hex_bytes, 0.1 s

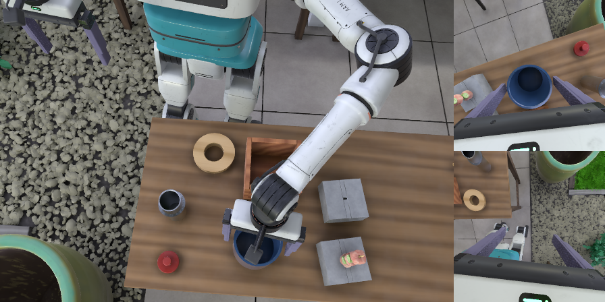R -334 634 492, 0 100 0, -97 0 23, 128. L 70 813 105, -3 99 -15, -97 0 24, 128. Base. Camera 1770, 0 93 37, 100 0 0

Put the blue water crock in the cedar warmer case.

8008008008008008000008008008008077FB800440800800800
